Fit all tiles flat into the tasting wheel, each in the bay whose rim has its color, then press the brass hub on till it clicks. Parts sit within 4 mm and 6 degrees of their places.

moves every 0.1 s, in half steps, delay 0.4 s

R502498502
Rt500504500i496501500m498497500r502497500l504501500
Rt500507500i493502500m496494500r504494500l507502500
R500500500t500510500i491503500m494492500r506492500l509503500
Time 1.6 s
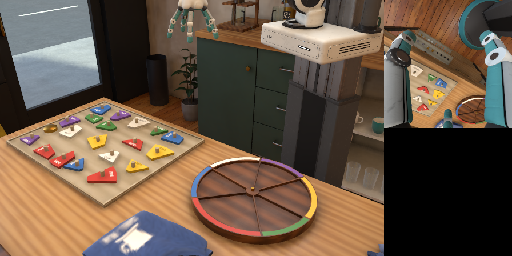C528 R500578580500600500546500411158t500410647i585472647m553573647r447573647l415472647e586460581

Rt500510500i490503500m494491500r506491500l510503500
Rt500509500i490504500m494491500r506491500l510504500
Rt500506500i490504500m494491500r506491500l510504500
Rt500505500i490504500m493491500r507491500l510504500
Rt500505500i490503500m493491500r507491500l510503500
Rt500507500i489503500m493491500r507491500l511503500
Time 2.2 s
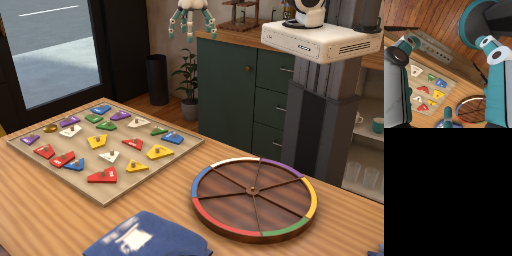C528 R500578580500600500546500411143t500420647i576475647m547564647r453564647l424475647e585460581

Rt500508500i489503500m493491500r507491500l511503500
Rt500508500i489503500m493491500r507491500l511503500
Rt500508500i489504500m493491500r507491500l511504500
Rt500509500i489504500m493490500r507490500l511504500
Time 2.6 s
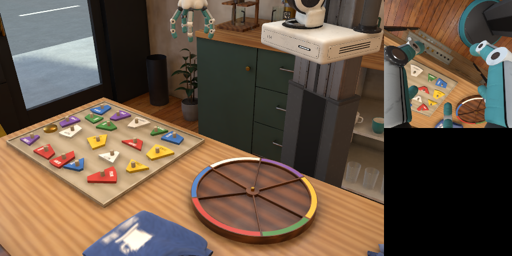C528 R500578580500600500546500411120t500428647i564480647m539554647r461554647l436480647e585460581

Rt500509500i489504500m493490500r507490500l511504500
Rt500509500i489504500m493490500r507490500l511504500
Rt500509500i488504500m493490500r507490500l512504500
Rt500510500i488504500m493490500r507490500l512504500
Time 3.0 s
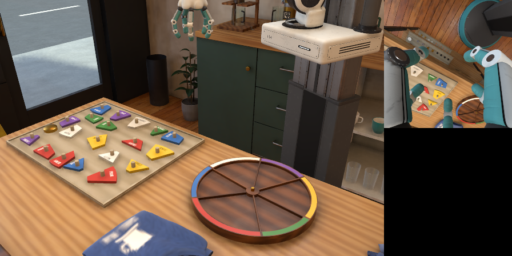C528 R500578580500600500546500411097t500438647i551483647m531543647r469543647l449483647e585460581

Rt500511500i488504500m493490500r507490500l512504500
Rt500512499i492502499m496495499r504495499l508502499
Rt500512499i494502499m496495499r504495499l506502499
Rt500512500i496501500l504501500
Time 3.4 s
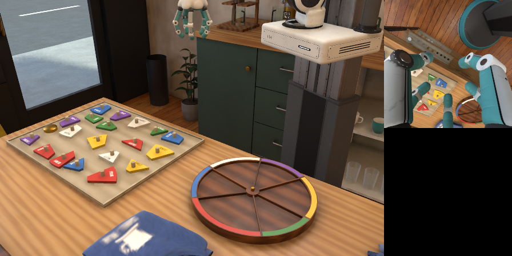C528 R500578580500600500546500411071t500449647i539488647m523532647r477532647l461488647e585460581

Rt500511500i497501500m498497500r502497500l503501500
Rt500503499i493502498m496494498r504494498l507502498
Rt500512494i479507489m488483490r512483490l521507489
Rt500502500i500500501m500500501r500500501l500500501
